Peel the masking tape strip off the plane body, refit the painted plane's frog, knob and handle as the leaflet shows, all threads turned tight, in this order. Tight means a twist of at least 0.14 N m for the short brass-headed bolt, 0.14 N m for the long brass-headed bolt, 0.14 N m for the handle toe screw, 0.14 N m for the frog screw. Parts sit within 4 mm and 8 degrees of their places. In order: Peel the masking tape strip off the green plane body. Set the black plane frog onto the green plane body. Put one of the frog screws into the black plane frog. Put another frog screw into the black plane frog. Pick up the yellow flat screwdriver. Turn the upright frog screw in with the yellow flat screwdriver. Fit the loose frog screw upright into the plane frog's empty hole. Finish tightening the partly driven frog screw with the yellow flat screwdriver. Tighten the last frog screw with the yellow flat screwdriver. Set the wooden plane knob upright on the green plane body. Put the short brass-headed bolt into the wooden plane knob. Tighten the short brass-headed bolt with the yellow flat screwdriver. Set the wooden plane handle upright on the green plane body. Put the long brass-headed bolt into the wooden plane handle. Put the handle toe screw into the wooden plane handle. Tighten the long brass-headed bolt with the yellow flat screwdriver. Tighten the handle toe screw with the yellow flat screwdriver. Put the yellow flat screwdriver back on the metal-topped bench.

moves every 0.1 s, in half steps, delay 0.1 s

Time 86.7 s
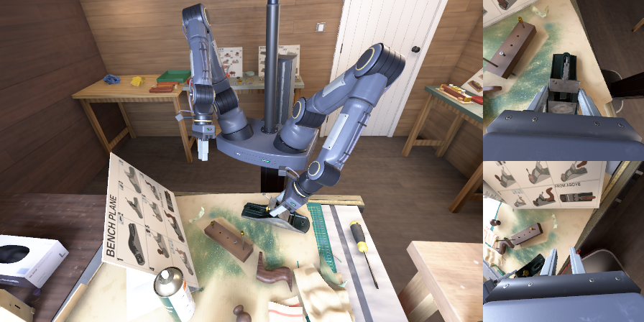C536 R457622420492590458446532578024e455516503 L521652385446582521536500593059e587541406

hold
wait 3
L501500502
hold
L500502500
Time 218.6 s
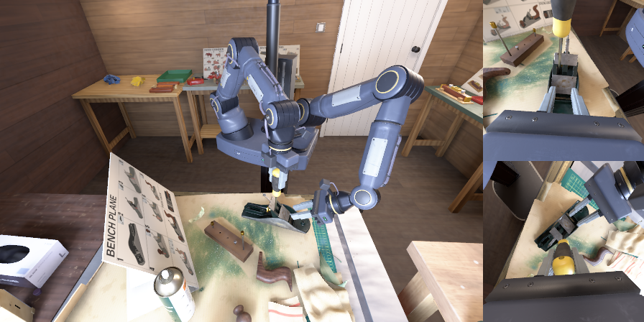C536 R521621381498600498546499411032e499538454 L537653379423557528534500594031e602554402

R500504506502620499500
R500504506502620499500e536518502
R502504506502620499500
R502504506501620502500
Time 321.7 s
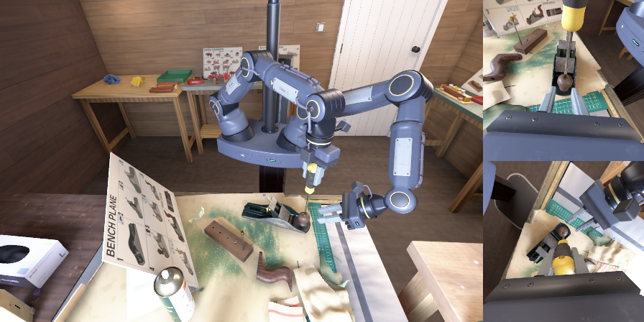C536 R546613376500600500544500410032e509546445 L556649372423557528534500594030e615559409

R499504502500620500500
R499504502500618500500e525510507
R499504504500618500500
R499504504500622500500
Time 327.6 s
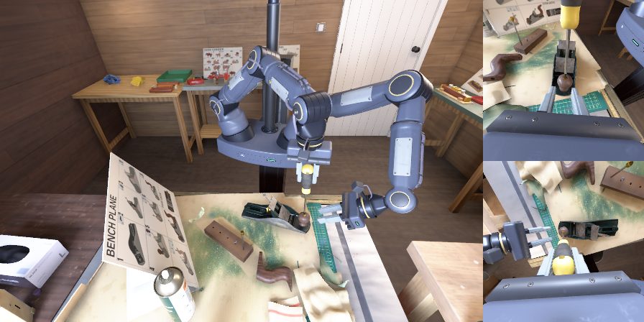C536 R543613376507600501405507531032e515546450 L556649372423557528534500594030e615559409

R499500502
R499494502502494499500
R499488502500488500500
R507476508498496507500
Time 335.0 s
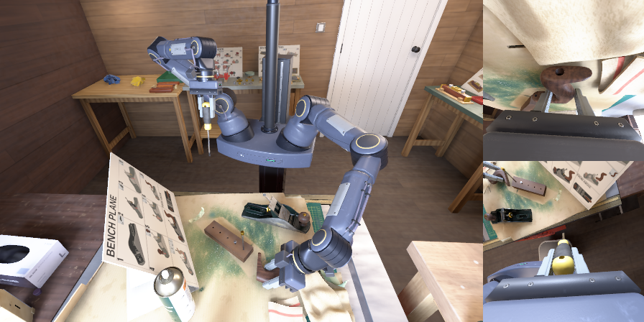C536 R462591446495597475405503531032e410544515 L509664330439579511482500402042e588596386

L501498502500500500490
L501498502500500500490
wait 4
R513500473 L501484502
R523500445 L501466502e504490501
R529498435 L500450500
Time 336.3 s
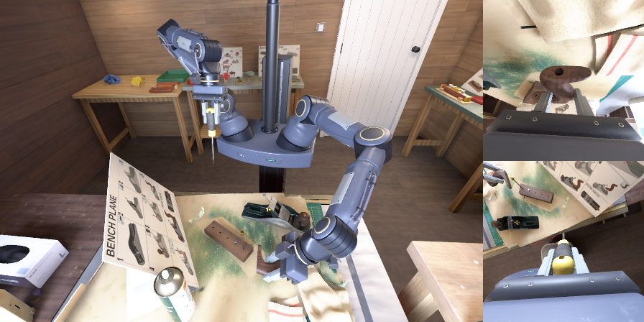C536 R468591432494597475405502531032e427528512 L509651330440579511481500402042e589589386

L506404519488552460500
L503420532482560453500
L500434544476562453500
L499452554468564455500
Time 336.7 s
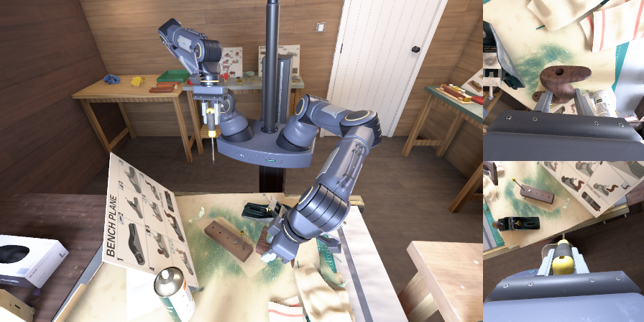C536 R468591432495597475405503531032e427528512 L510633334466592519452501412042e575575387

L496468557465564458500
L492480559460564464500
L488486558457564469500e496438530
L488492558455564474500e507444531
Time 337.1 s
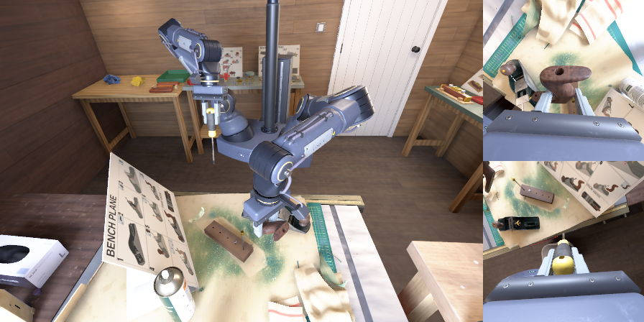C536 R468591432495597475405503531032e427528512 L508625345501600503419502442042e569560392

L483496555453562481500
L480498558450562486500
L475496562447564491500
L473496564449562498500e515456535
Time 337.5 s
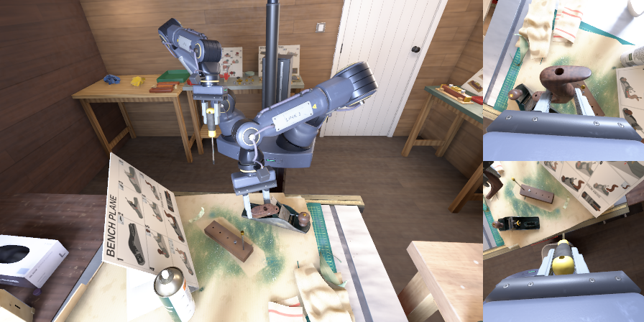C536 R468591432495597475405503531032e427528512 L505624356510593465402504483042e571548400

L470494569449564505500e515464531
L466494577448564509500e512472526
L464494584452560514500e503484516
L466496581468542512500
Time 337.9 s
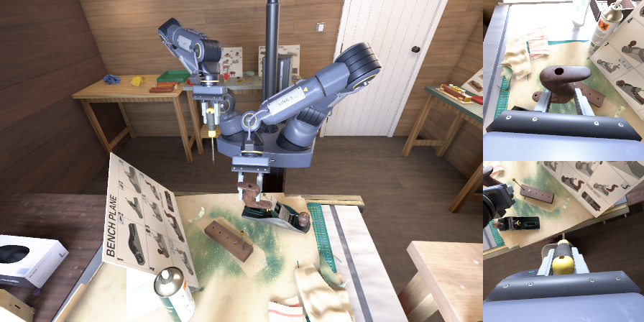C536 R468591432495597475405503531032e427527512 L498623369487574434403506525042e573540406

L473496571483524507500
L485498540493510504500
L494500516
hold
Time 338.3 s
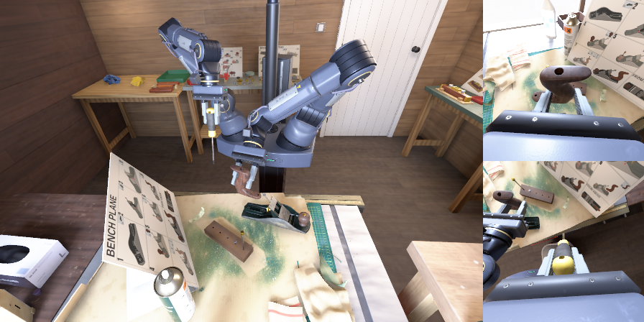C536 R467591432495597475405503531032e428527512 L492623383468561428411506545042e570539407

L502498501
B499499501
B495492507
B488478518
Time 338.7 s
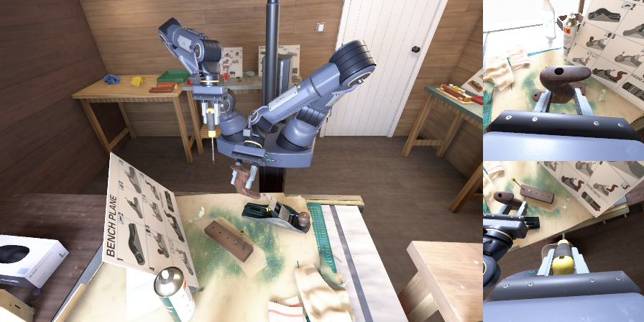C536 R468591432495597475405503531032e427527512 L492623383468561428411505545042e570539407

B481465528
B477460532
B478463530
B485474522
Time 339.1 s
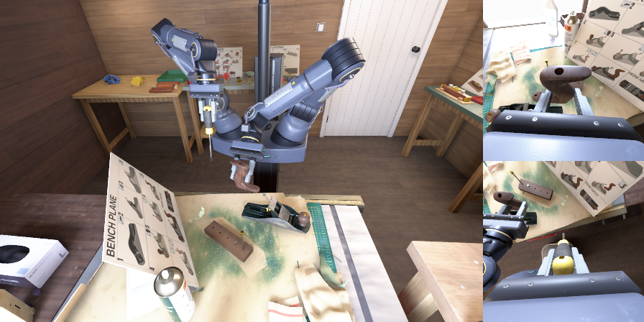C536 R463591439497597475403503524032e417528515 L491623392473561426408505538042e567539421

hold
L507502494
hold
hold
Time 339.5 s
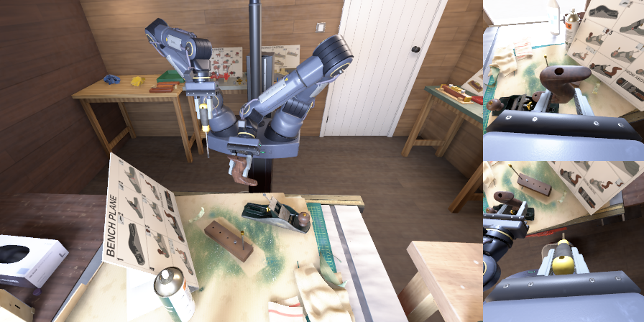C536 R461591442498597474402503520032e413527517 L490623396476561425406505535042e565539428

hold
hold
hold
hold
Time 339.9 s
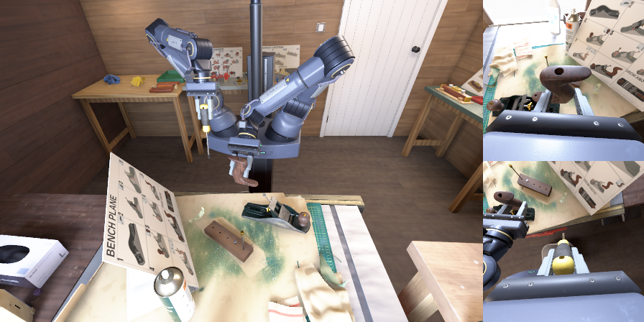C536 R461591442498597474402503520032e412527517 L490623396476561425406505535042e565539428

L504528501
L506560500
L508580500
L508576500
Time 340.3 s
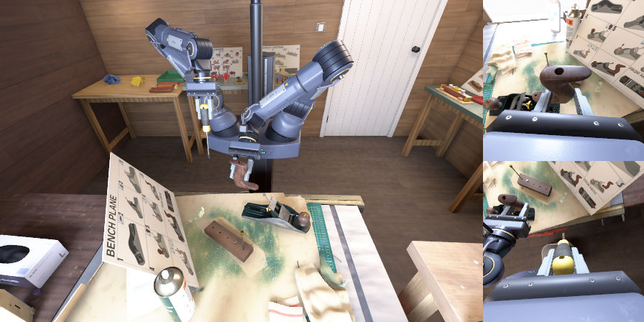C536 R461591442498597474402503521032e412527517 L491629395476561425406505535042e563543424

L509570502e479562456
L506560500
L504534501
L502510501
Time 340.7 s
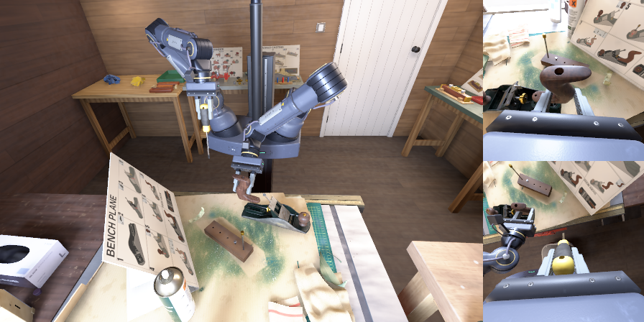C536 R461591442498597474402503520032e412527517 L492644395476561425406505535042e559555415

hold
hold
L504512501
L511526501499502498500
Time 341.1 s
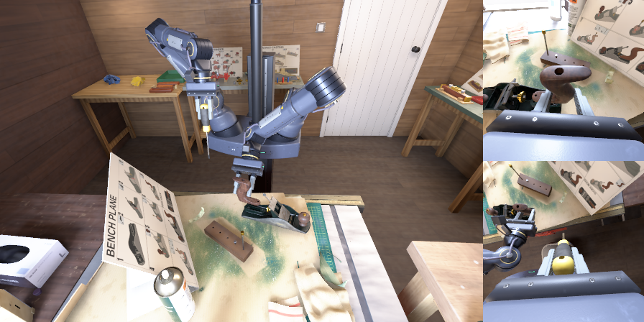C536 R461591442498597475402503520032e412527517 L492646395475561425406505535042e558556415

L515532500
L515528500499502498500
L514520498
L514512498
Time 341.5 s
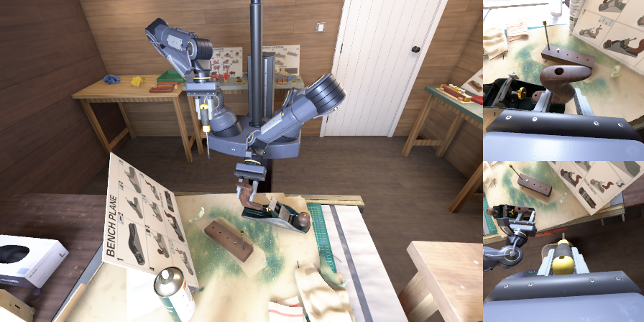C536 R461591442498597475402503521032e412527517 L495652395475561425407507536042e558560412

hold
L504500501499500498500
hold
hold
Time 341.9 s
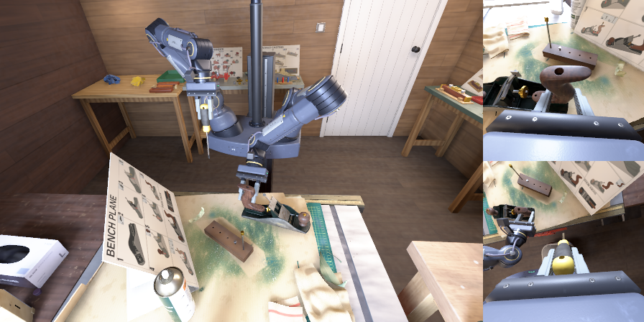C536 R461591442498597475402503521032e412527517 L496653394476562425407507536042e559562412

hold
L502500499
L502502499498498501500
L502504499
L500504500498498501500
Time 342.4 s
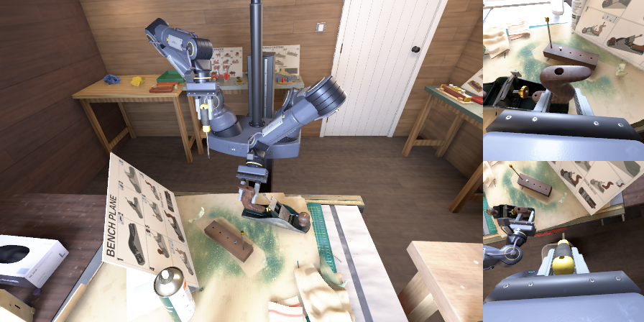C536 R461591442498597475402503521032e412527517 L496654394476561424407507535042e558562412

hold
L501504502
L501498502
hold
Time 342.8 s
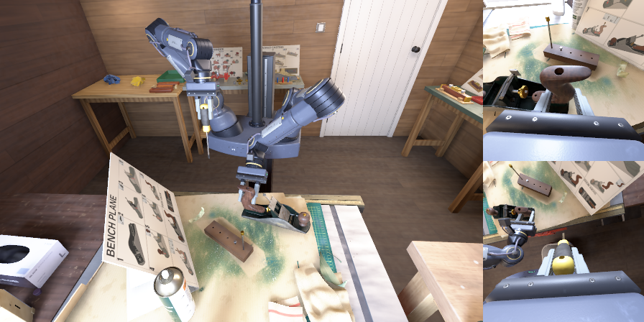C536 R461591442498597474402503520032e412527517 L496654394477560424406508535042e557563411

hold
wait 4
L503496503
hold
L501496504
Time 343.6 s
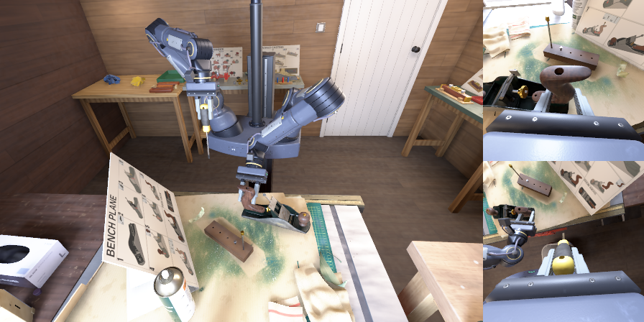C536 R461591442498597475402503521032e412527517 L496654394477561424407508535042e557563411

hold
L501498504
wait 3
L501500502
L500502500
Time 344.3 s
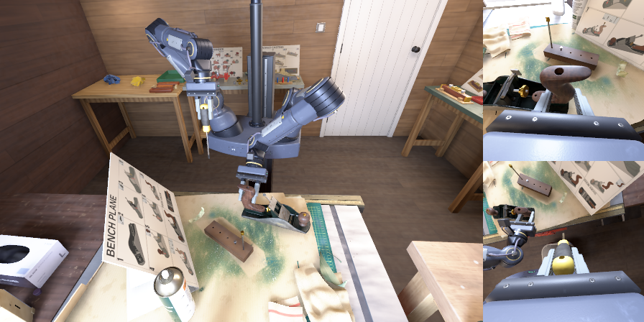C536 R461591442498597475402503520032e412527517 L496654394477561424407508535042e557562411

L500504500
L501504502
L501498502
hold
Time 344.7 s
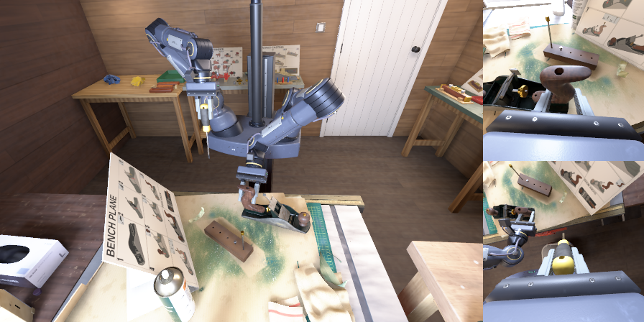C536 R461591442498597474402503521032e412527517 L496654394477560424406508535042e557563411

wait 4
L502498501500500500516
hold
hold
L501500504
hold
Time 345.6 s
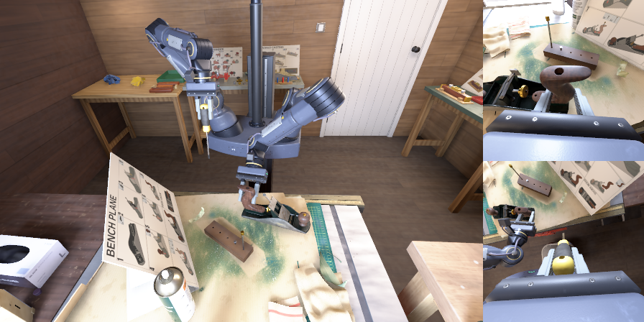C536 R461591442498597475402503521032e412527517 L496654394477561424407508535044e557563411

hold
hold
hold
L510474528
L518448553502500499500
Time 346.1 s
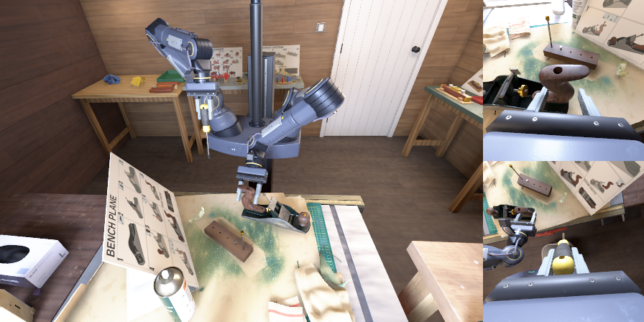C536 R461591442498597475402503521032e412527517 L496654394477561424406508535058e557563411

L518418559510504497500
L514412548519506492500
L509436529e529400577
L502472514506502498500e489428562
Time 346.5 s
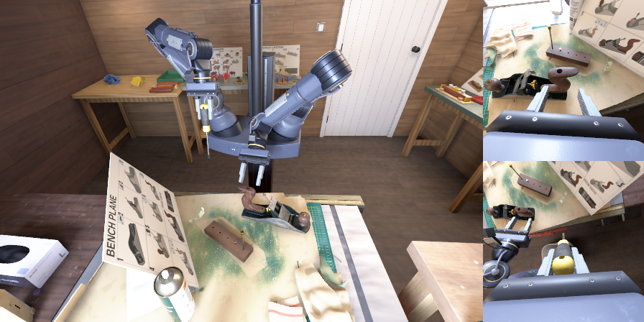C536 R461591442498597475402503521032e412527517 L500639405477567430408507538058e562547421

Le463446551
Le458452550
Le456458549
Le457462550
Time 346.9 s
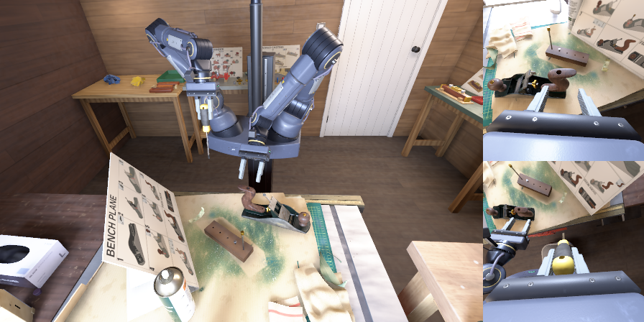C536 R461591442498597475402503521032e413527517 L499637406476568431408507538058e557534432

Le458466548
Le458472548
Le458474548
Le458478548
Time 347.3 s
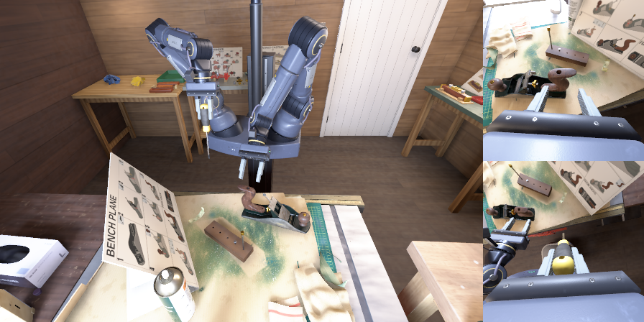C536 R461591442498597475402503521032e413527517 L499637406476568431408507538058e548527442

Le456482549
Le456484549
Le456488549
Le454490549
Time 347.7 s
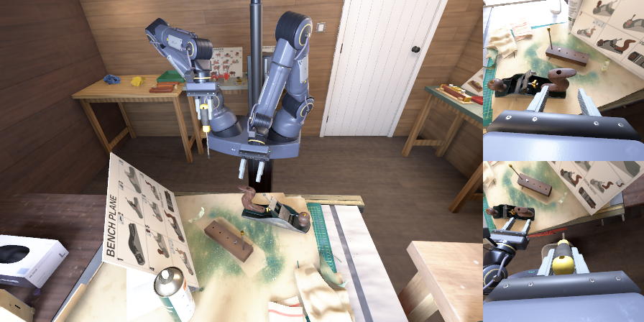C536 R461591442498597475402503521032e413527517 L499637406476568431408507538058e539523452

Le452494550
L502492501503500497466e478490546
L504476499509502495500e517480543
L503464497515504494500e536474550
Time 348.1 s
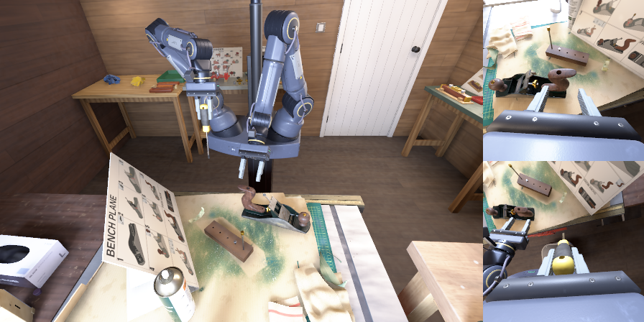C536 R461591442498597475402503521032e413527517 L499636406477570432408508539058e531522461

L503462497517506493500e522476560
L502466501517504493500
L499466498517504493500
L492468481519506494500e397530603
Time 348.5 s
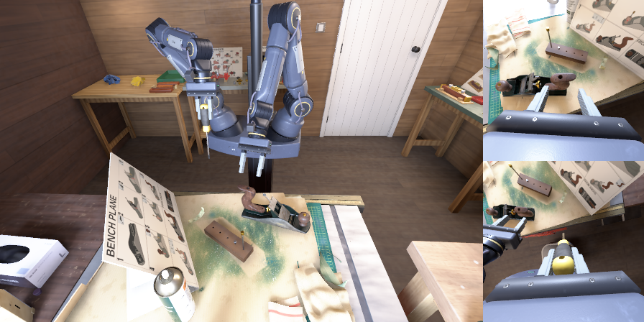C536 R461591442498597475402503521032e413527517 L500629405478578442410507542058e535517474

L489466462521510494500e383548570
L495474454522510489500
L497480447526508488500
L495490428533510484500
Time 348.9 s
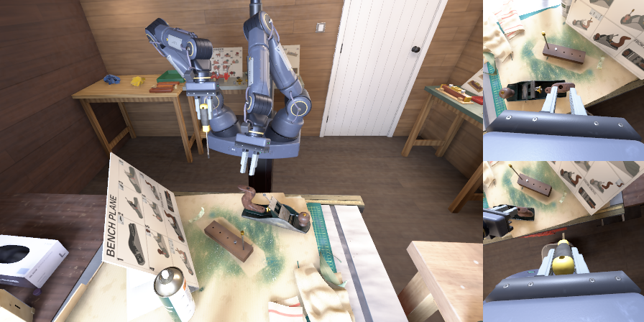C536 R460591442498597474402503521032e413527517 L498623397480587456413505549024e514525487

L493494406539514478500
L495500399541514477500
L495498399539514478500
L493498406532512482500
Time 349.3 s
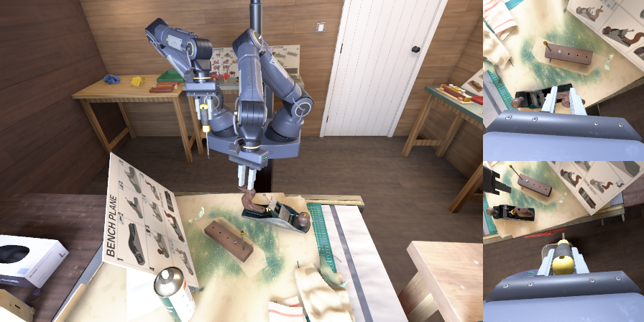C536 R460591442498597474402503521032e412527517 L497622378491598483418502557024e504536466

L492496409525510484500
L490504409517506489500
L488520412
L489538422
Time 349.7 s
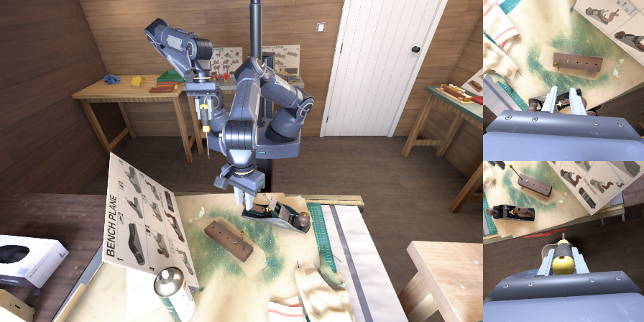C536 R461591442498597474402503521032e412527517 L495623359501600500422501562024e505552439

L493552456
L496550487
L498528501
L499506502
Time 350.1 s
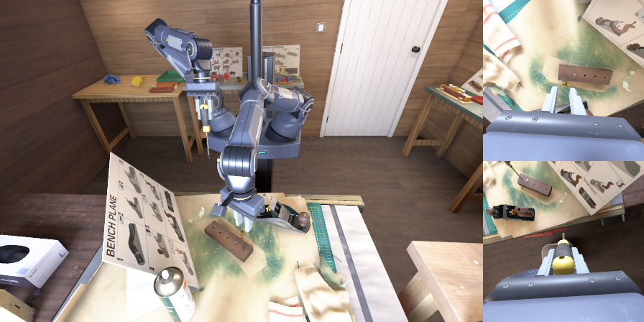C536 R461591442498597475402503521032e412527517 L494633351501600500422500562024e508565427

hold
hold
L500512500500502500497
L498524501
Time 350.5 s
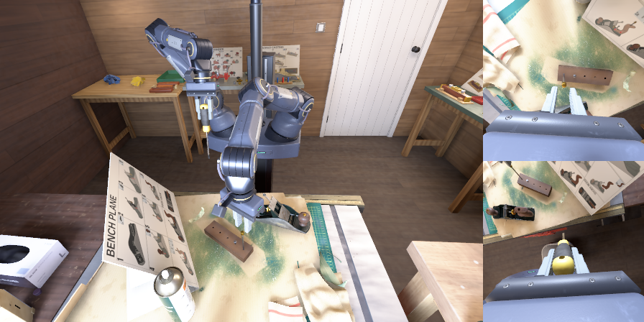C536 R461591442498597475402503520032e412527517 L494633351500600500422500562024e508565428

L500528500
L500518500
L502510501
hold
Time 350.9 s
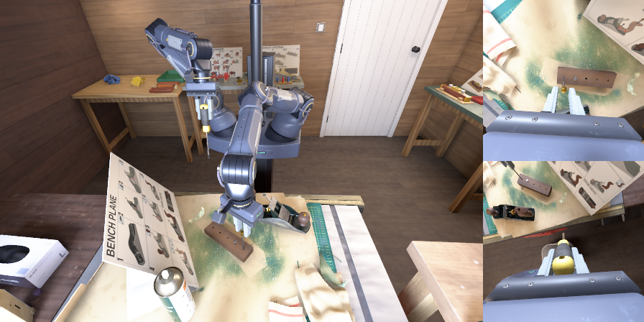C536 R461591442498597475402503521032e412527517 L494639350501600500422500563021e507567427

hold
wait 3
L501498502500500500479
hold
hold
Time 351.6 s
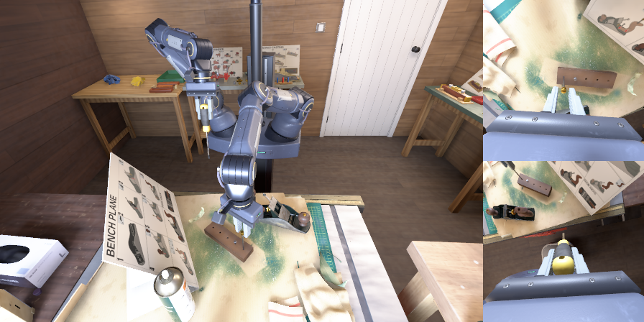C536 R461591442498597475402503521032e412527517 L493639350501600500422500563021e507568427

hold
hold
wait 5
L505498503
hold
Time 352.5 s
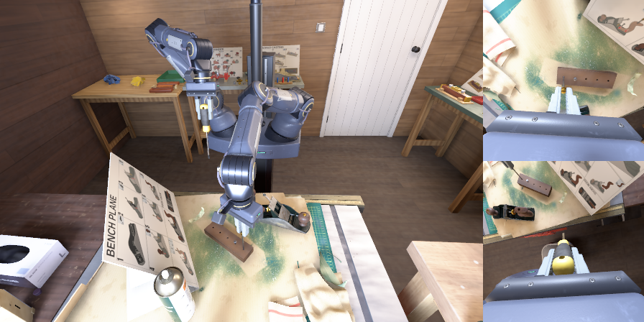C536 R461591442498597475402503521032e412527517 L493639350501600500422500563009e507568427

hold
hold
L502484501
L502470501
L503452503
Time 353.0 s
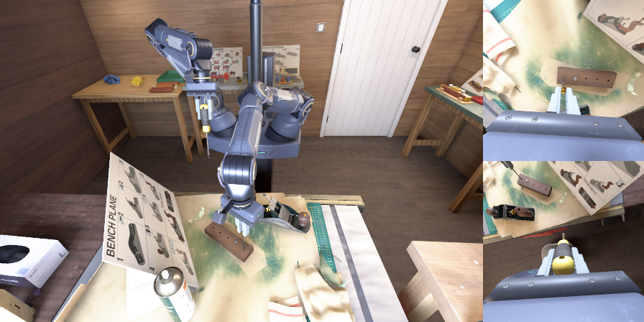C536 R461591442498597475402503521032e412527517 L494638350501600500422500563009e507567427

L504444507
L502430522500496500500
L505424544500490500500
L505426572500482500500
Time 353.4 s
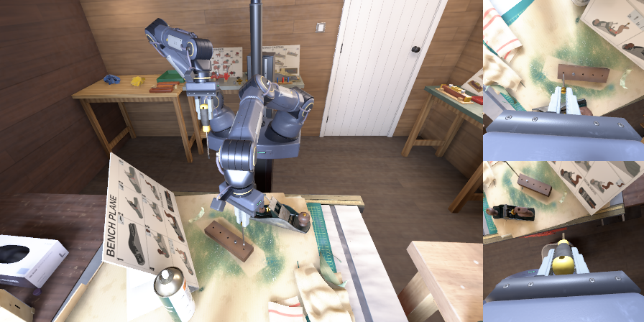C536 R461591442498597475402503521032e412527517 L494627352500600500422500562009e508562429

L506432592500474500500
L506436605502470499500
L507438607502470499500
L509452600501474498500
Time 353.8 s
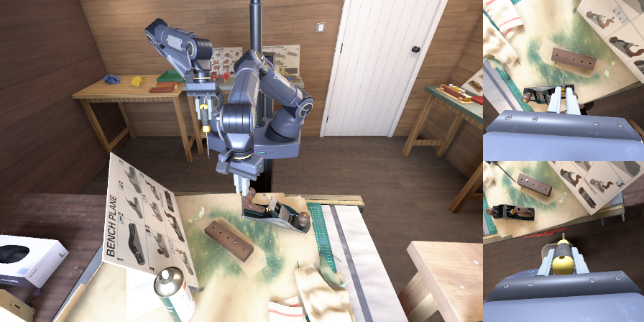C536 R461591442498597475402503521032e412527517 L494613369500600500413500549009e504546447

L513466594501478498500
L517490578502486499500
L521510563
L520520546
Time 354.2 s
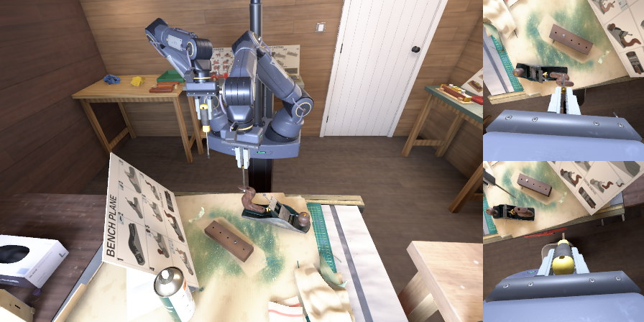C536 R461591442498597475402503520032e412527517 L496606388500600500406500535009e503536465

L515518537
L509510524
hold
hold
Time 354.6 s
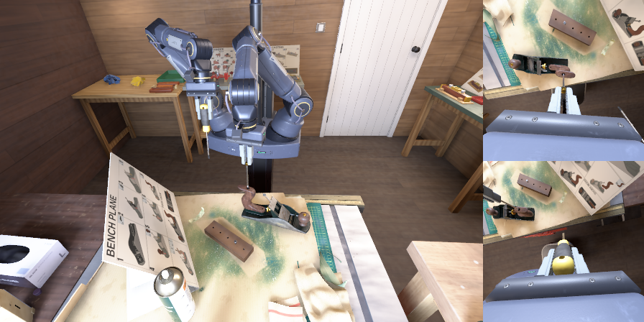C536 R461591442498597475402503520032e412527517 L498609396500600501406500534009e504534472

hold
L502504499
L502508499
L502512499
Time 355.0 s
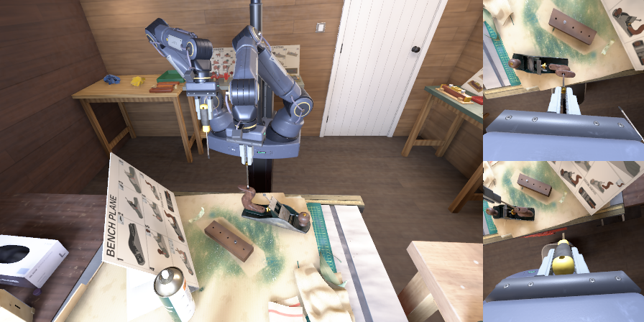C536 R461591442498597475402503521032e412527517 L498610396500600501406500534009e504534472

L502514499
hold
hold
L503500503
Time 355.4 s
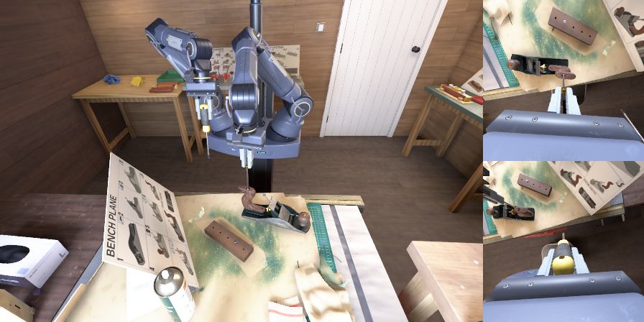C536 R461591442498597475402503521032e412527517 L498612395500600501406500534009e503535471

hold
hold
L502500501
L502504501
L502506501
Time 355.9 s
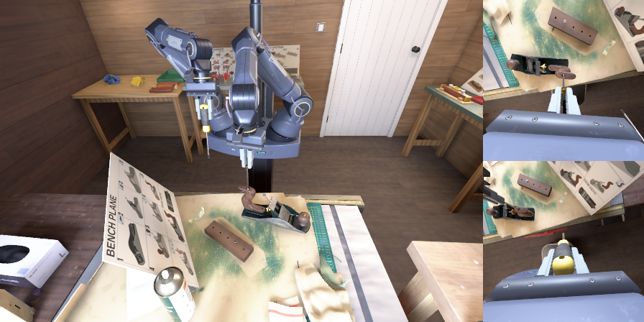C536 R461591442498597475402503520032e412527517 L498613395500600501406500534009e503535471

L502506501
L502504501
L502504501
hold
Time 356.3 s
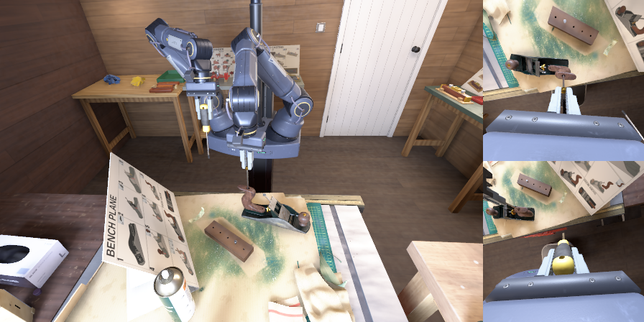C536 R461591442498597475402503521032e412527517 L498614395500600501406500534009e502535471

hold
hold
L502518501e489510497
L502540501
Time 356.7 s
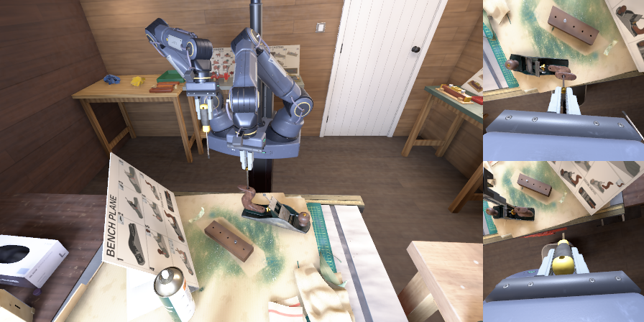C536 R461591442498597475402503521032e412527517 L498614395500600501406500534009e502536470

L502550501
L502548501
L502548501
L503548503
